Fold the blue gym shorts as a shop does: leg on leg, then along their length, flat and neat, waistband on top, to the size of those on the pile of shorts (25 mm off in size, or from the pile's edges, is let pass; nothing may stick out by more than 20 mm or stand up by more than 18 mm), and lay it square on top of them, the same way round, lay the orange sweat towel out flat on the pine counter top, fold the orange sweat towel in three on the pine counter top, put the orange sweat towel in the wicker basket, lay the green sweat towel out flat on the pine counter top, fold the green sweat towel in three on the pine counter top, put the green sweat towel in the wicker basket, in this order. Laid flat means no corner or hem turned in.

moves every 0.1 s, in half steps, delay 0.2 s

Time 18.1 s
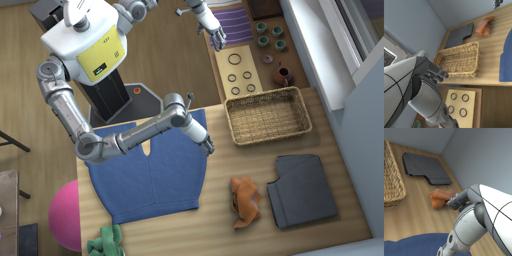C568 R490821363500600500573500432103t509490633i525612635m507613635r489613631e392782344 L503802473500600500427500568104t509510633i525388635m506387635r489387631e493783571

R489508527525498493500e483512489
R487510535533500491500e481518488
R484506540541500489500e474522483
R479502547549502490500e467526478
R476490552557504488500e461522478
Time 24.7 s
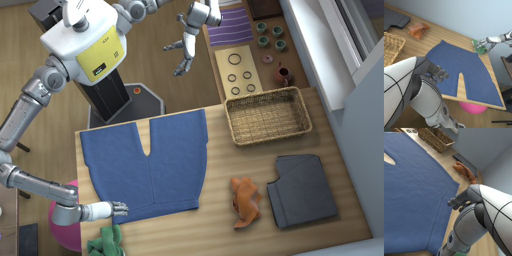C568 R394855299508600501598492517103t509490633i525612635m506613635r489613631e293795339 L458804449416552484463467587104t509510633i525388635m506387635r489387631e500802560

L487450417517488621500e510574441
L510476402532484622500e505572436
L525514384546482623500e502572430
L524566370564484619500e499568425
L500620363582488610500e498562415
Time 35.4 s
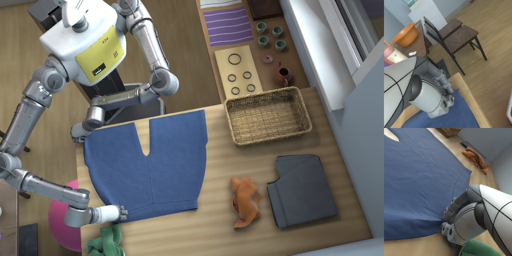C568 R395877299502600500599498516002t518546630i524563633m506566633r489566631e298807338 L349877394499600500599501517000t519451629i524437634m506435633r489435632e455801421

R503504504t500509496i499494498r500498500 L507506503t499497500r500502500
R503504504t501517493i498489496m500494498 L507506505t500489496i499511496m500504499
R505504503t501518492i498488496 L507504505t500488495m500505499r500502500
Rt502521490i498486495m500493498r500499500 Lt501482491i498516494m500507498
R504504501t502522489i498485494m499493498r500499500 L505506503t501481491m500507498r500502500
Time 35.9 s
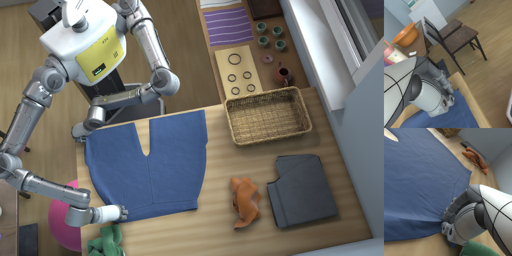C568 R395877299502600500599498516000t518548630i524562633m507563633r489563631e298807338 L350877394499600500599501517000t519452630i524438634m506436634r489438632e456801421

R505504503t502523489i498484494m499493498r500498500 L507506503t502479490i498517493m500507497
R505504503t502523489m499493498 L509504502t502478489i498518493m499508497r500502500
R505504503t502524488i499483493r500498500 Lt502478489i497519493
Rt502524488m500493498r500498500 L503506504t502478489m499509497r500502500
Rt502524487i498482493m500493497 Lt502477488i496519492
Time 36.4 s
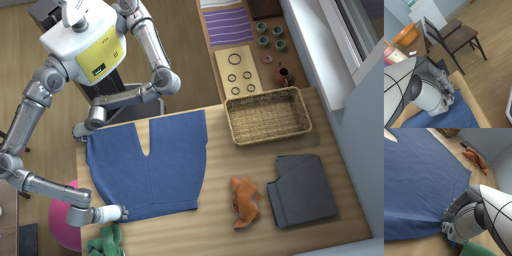C568 R397877299502600500599498516000t518548631i524562634m506560633r489561631e299807337 L351877394499600500599501517000t519451630i526439635m506439634r489441632e457800422

Rt502524488r500498500 L503506504t502477488i496520491m500508496r500502500
Rt502524488 Lt502476488m500509496r500502499
Rt502524487i498482492 L501504504t502476488
Rt502525487i498481492m500494498r500499500 Lt502476488
Rt502525487r500499500 Lt502476487i499522490r500501500
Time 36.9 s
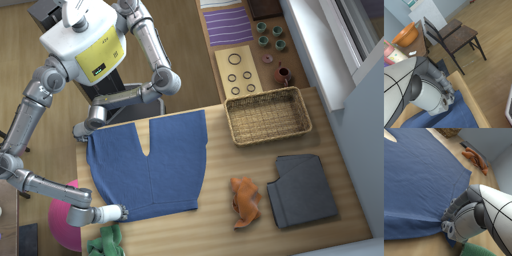C568 R397876299502600500599498516000t519549631i524562635m506558633r489558631e299807337 L351876394499600500599501517000t519451630i523438636m506441634r489443631e457800422

Rt502524487 Lt502476487i500523490
R499506504t502524487i495481492m500494497r500498500 Lt502476487
Rt502524487 Lt502476487
Rt502524487m500494497 Lt502475487
Rt502524487i496480491 Lt502475487
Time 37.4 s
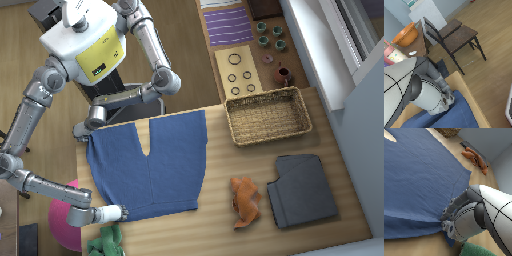C568 R397876299502600501599498516000t519551631i525562635m506557633r489556631e299807337 L351876394499600500599501517000t519451631i518438635m505443633r489444631e457800422

R502502502t502524487 L509496502t502475487
R509492504498498502500t502524487 L517478503500500498500t502475487
R515482505499498504500t502524487 L526462505t502475487
R520474506t502524487i502478491m500494497 L528454508t502475487
R520470508498500502500t502521488 L531452510t502475487
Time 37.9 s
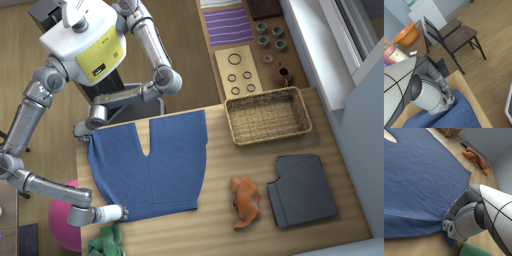C568 R398875299501600500599499517000t519553630i519564635m506557633r489556631e300807337 L354874394500600500599500517000t519450631i518438635m505443633r489444631e458798422

R518468507498500502500t502520488 L531452510498500500500t502475487
R518468507t501518490i494480491m500497499r500499500 L533452510t502475486
R522470506500500502500t501517490i492482492 L535452509500500502500t502475486r500501500
R518474507499500504500t501517491 L528460506t502475486
R509486504t501517490i494480491m500497499 L513478505t502475486
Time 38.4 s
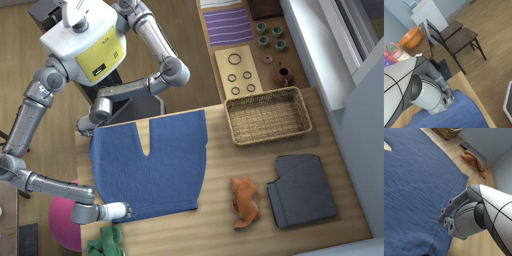C568 R403867300498600500598502517000t520558628i528561635m506552631r489555631e304805335 L363860396499600499599501517000t519450631i518437635m505443633r489445631e469786427

Rt501518490i494478491 Lt502475486
Rt501518490i493479491 L498500502t502475486
Rt500512493i491486494m499498499 Lt502475486
Rt501504498i494490497m500500501 Lt502475486
Rt499497500i498490497m500503502 L501498504t502475486
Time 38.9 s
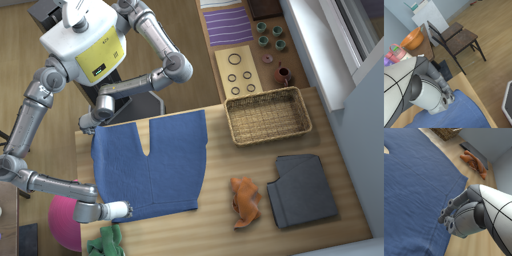C568 R404866300497600500598503517000t521560628i528560636m506551631r489555631e305804335 L365857396499600500599501517000t519450631i518437635m505443633r489445631e470783428

Rt499493502i498493498m500505503r500502500 Lt502475486
R498498502t496480504i499504501m500511503r499511501 Lt502475486
R496498503t493462505i500523503m501530504r500523502 Lt502475486
R494500501500500498500t493456504i500532502m500533503r500533500 Lt502475486
R494500501t494466500i501528500m500524500r500524499 Lt502475486
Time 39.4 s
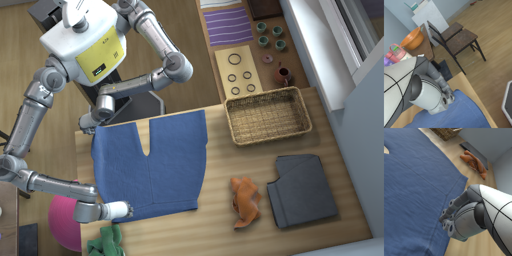C568 R404866300497600500598503517000t519549631i527562637m506558634r489561632e305804335 L365857396499600500599501517000t519450631i518437635m505443633r489445631e470783428

R492502502500500498500t497482499i498517498m500516499 Lt502475486
R492502502i498506498r500507499 Lt502475486
R490502500502500498500i498501499 Lt502475486
R490500500501500496500t500500501i499499499 Lt502475486
R490502500i499499499 Lt502475486
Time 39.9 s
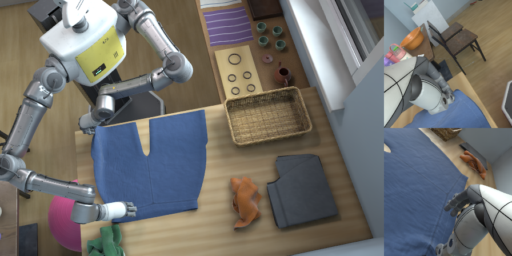C568 R402867300499600500599501517069t512508633i526595637m507592635r489592631e303804335 L365857396499600500599501517000t519450631i518437635m505443633r489445631e470783428

R488502500500500498500 Lt502475486
R490502500500500498500t500502501i499499499 Lt502475486
R490502500499500496500 Lt502475486
R492502502t500501500 Lt502475486
R494500501 Lt502475486
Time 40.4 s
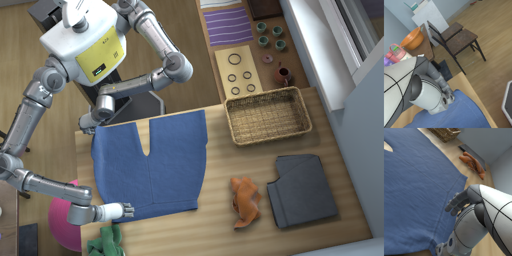C568 R400868299502600500598498517067t512509634i525593636m507593635r489593631e300804337 L365857396499600500599501517000t519450631i518437635m505443633r489445631e470783428

R496498501 Lt502475486
R496498503502500500500 Lt502475486
R496500503 Lt502475486
R498502502 Lt502475486
R500506502 Lt502475486
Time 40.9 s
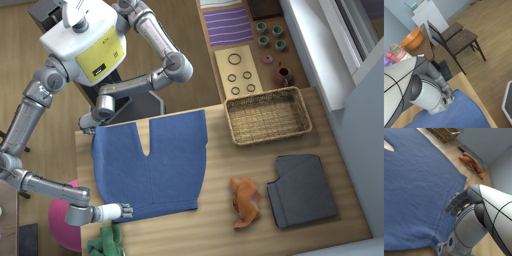C568 R398869299503600501598497517067t512509634i525593635m507593635r489593631e299804337 L365857396499600500599501517000t519450631i518437635m505443633r489445631e470783428

R501508504 Lt502475486
R498510502 Lt502475486
R496512503 Lt502475486
R498512502 Lt502475486
R498512502 Lt502475486
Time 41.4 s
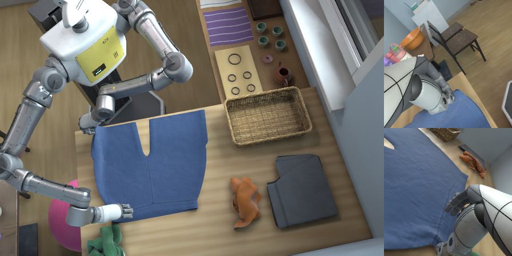C568 R398871299503600501598497517067t512509634i525593635m507593635r489593631e300805337 L365857396499600500599501517000t519450631i518437635m505443633r489445631e470783428

R498510502 Lt502475486
R499508504 Lt502475486
R501504504 Lt502475486
R501502504 Lt502475486
R500500502 Lt502475486
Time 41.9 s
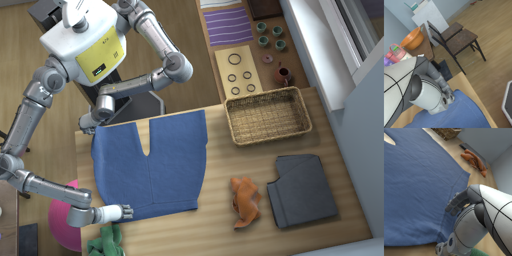C568 R398875299503600501598497517067t512509634i525593635m507593635r489593631e300807337 L365857396499600500599501517000t519450631i518437635m505443633r489445631e470783428

Lt502475486
Lt502475486
Lt502475486
Lt502475486
R500500502 Lt502475486
R500504502 Lt502475486
R499506504 Lt502475486
R499506504 Lt502475486
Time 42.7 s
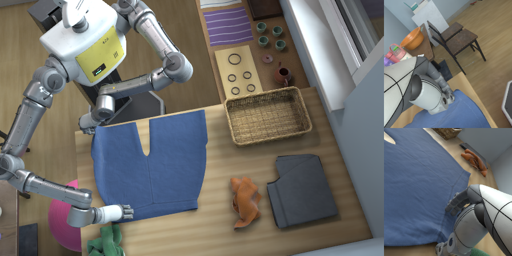C568 R398875299503600501598497517067t512509634i525593635m507593635r489593631e300808337 L365857396499600500599501517000t519450631i518437635m505443633r489445631e470783428

R498506502 Lt502475486
R498508502 Lt502475486
Lt502475486
R500506502t500502500i500498500m500498500r500498500 Lt502475486
R501506504t500506500i500497500r500495500 Lt502475486
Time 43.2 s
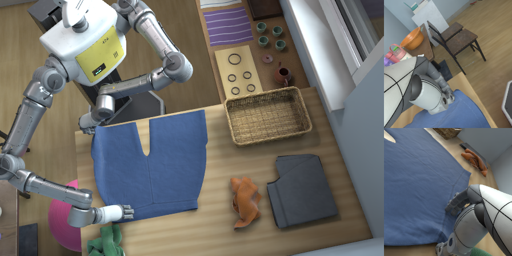C568 R398876299503600500598497517067t512509634i525592635m507592635r489593631e300809337 L365857396499600499599501517000t519450631i518437635m505443633r489445631e470783428

R503506504t501513500i500494500m500497500r500494500 Lt502475486
R503506504t501521499i500490500m500495500 Lt502475486
R503504504t501523498i500488499m500494500r500497500 Lt502475486
R505506505500500500500t501519497i499489499m500493500r500496500 Lt502475486
Rt500513497i499488498m500491499r500493500 Lt502475486
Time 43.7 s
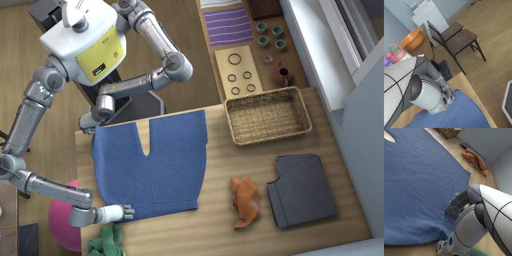C568 R399876299503600500598497517051t514520634i525587635m507589635r489587631e301809337 L365857396499600500599501517000t519450631i518437635m505443633r489445631e470783428

R501504504t499504499i500491499m500493500r500491500 Lt502475486
R501506504t499500501i500494500 Lt502475486
R503506504t498494502i500499501m500499501r500498500 Lt502475486
R503506504t498491502i500501501r500501500 Lt502475486
R503506504t498490502i500503501r500502500 Lt502475486
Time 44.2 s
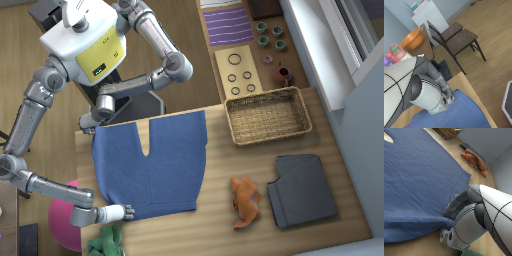C568 R400877299504600500598496517028t516533632i524577634m507578634r489577631e301810337 L365857396499600500599501517000t519450631i518437635m505443633r489445631e470783428

R503506504t499494501i501501500m500500501r500499500 Lt502475486
R503506504t499495501i501501501m500499502r500499500 Lt502475486
R505506503t500498501i501500501r500498500 Lt502475486
R505506503i500502501m500501501r500497500 Lt502475486
R503506504t501508499i500498500m499500500r500494500 Lt502475486
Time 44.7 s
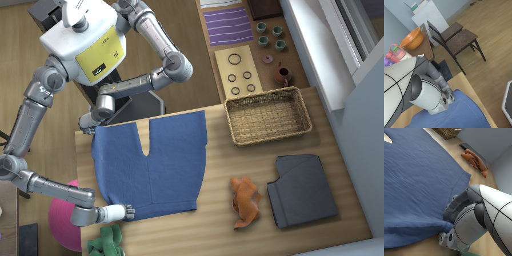C568 R401876300503600500598497517033t515527633i525576635m507577634r489578631e302810337 L365857396499600500599501517000t519450631i518437635m505443633r489445631e470783428

R505506503t501517496i499493498m500497499 Lt502475486
Rt502522494i499490497m500496499 Lt502475486
R505504503t501516495m500496499r500498500 Lt502475486
R503504504t500509497i500494499m500497500r500498500 Lt502475486
R503502504t499504499r500497500 Lt502475486
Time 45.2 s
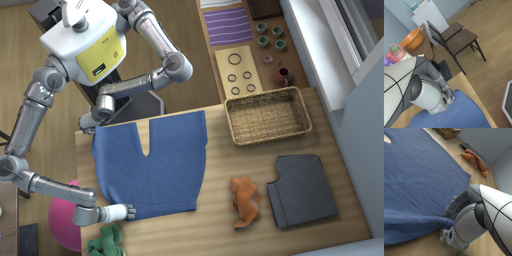C568 R403877300503600501598497517015t517539631i524570634m506572633r489572631e303810336 L365857396499600500599501517000t519450631i518437635m505443633r489445631e470783428

R503504504t499503500i500496500m500499501 Lt502475486
R503504504t499504499i499495499m500498500r500497500 Lt502475486
R503506504t499505499 Lt502475486
R505506503t499506498i500495499m500498500r500497500 Lt502475486
R505506503t499507498i500495499 Lt502475486
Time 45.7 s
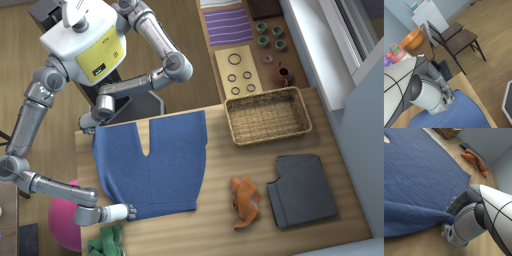C568 R404877300503600500598497517005t518545630i524565633m506568633r489568631e304811336 L365857396499600500599501517000t519450631i518437635m505443633r489445631e470783428

R505506503t500507498 Lt502475486
R505506505t500508498m500499501 Lt502475486
R507506505t500508498i499495499m500498501r500499500 Lt502475486
Rt500509497m500498500 Lt502475486
R503506504t500509497i499494499m500498500r500498500 Lt502475486
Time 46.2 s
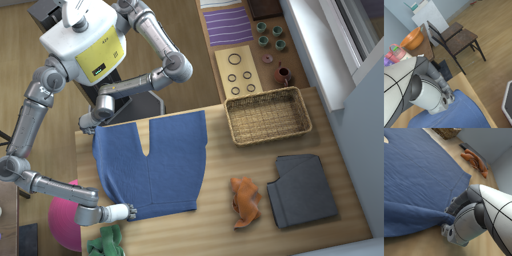C568 R405877300503600500598497517004t518545631i524564633m506566633r489566631e305811336 L365857396499600500599501517000t519450631i518437635m505443633r489445631e470783428

Rt500510497i500493498m500498500 Lt502475486
Rt500510497 Lt502475486
R501504504t500510497m500497500r500499500 Lt502475486
Rt500511496i499493498r500498500 Lt502475486
Rt500511496 Lt502475486
Rt500511496i499492498m500497499 Lt502475486
R500506502t500511496 Lt502475486
Rt500512496m500496499r500499500 Lt502475486
Rt500512496i499492497 Lt502475486
Rt501512496 Lt502475486
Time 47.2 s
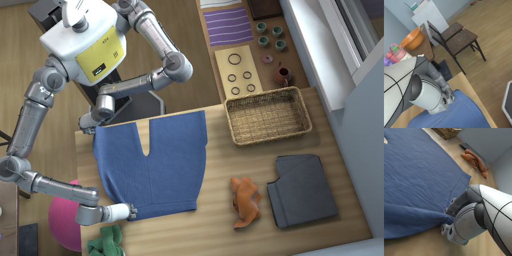C568 R406876300503600500598497517003t518544632i524563634m507564634r489562631e305811336 L365857396499600500599501517000t519450631i518437635m505443633r489445631e470783428

Rt501512495r500499500 Lt502475486
R501504504t501514495i499491497 L505492503t502478488i503522491m501506497
R507494505498502502500t501514495 L518472507500500502500t501481491i503520493m501505498
R513484505499502504500t501514495 L533456510t501483492i503519493m501504498
R516476507499500506500t501514494m500495498r500499500 L541448512498500502500t501485493i500518493
R516472507t501514494i499490496 L543450511t501485494r500501500
R518470507499500504500t501514494 L543452511500500502500t501486494i496516494
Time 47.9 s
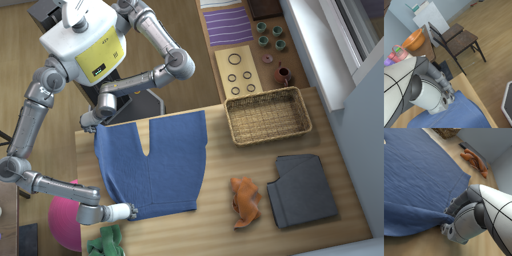C568 R407875300502600500599498516002t518545632i525563635m507565635r489561632e306811335 L369852397498600500599502517000t519450631i524438636m506441634r489445631e474779431

R518472507499500504500t501514494m499494498 L543452511t501487494m500506497
R520472506499500504500t501514495i498490497 L547454511500500502500t501487494i496515494
R520472506499500504500t501514495 L547456511500500502500t501487494
R520470506499500506500t501514495r500499500 L549460510500500502500t501487495
R522470506499500506500t501515494i498489496m500494498r500498500 L550462512500500502500t501487495m500506498
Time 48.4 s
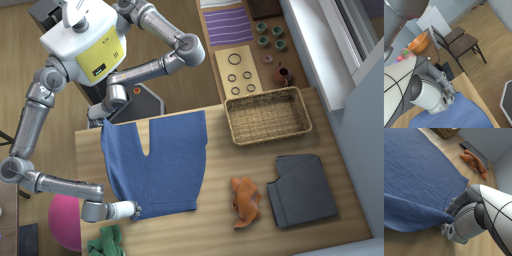C568 R411869301497600500599503517002t518545632i525563635m506564635r489561632e310809334 L381839399496600499598504517000t519451631i525439636m506440635r489446631e484770441

R524472505499500504500t501515494 L551464512t501487495
R524472505499500504500t501515494 L551464512500500502500t501487494e531492542
R522474506497500507500t501515494 L551468512t501487494
R524474507497500507500t501515494 L551472512500500502500t501487494
R526476509499500506500t501515494 L553476511t501487495
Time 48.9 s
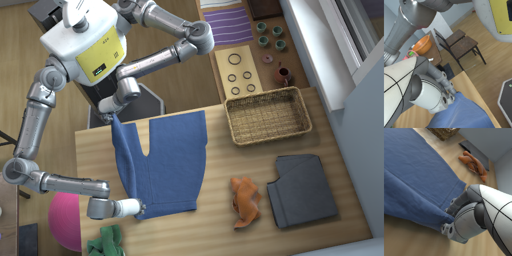C568 R417862302492600499598508517002t518545633i524563635m506564635r489559632e317806332 L394830401493600499598507517000t519450632i526439636m507440636r489446631e494767453

R526478507499500506500t501515494 L556478513500500502500t501487495
R526478507497500507500t501515494 L556482513t501487495
R526478509497500507500t501515494 L555486511500500502500t501487494
R526482509497500507500t501515494 L555490511t501487494m499507497
R528486506497500507500t501515494 L556494513500500502500t501487494e521512543
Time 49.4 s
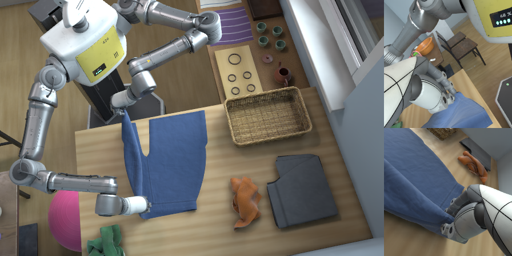C568 R424856303486599498598514517002t518545633i524563635m506564635r489559632e325805330 L409823404491600498598509517000t519450632i526439636m507440636r489446631e502769465

R528486506499500506500t501516494 L554498513t501487495
R528488506500500508500t501516494 L556502513500500502500t501487495
R528490508498500509500t501516494 L555506511t501487494
R526492507497500507500t501516493i499488496m500494497 L549506510500500502500t501487494r500501500
R513496505t501516493 L526504509t501487494
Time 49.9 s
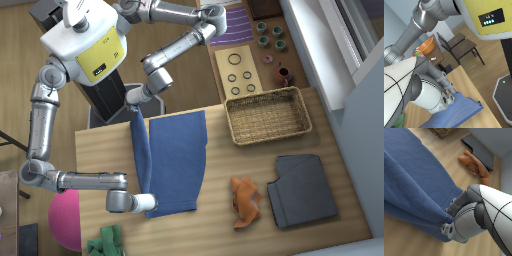C568 R431852305479598497596522516002t518545633i524563635m506564635r489559632e337803329 L425823407489599498598511517000t519450632i526439636m506440636r489446631e509774479

Rt501516493 L507500505t501487494
Rt501516494r500499499 L496498503500500498500t501487494
Rt501516494 Lt501487494
Rt501516494 Lt501487494
Rt501516493m499493498 Lt501487495
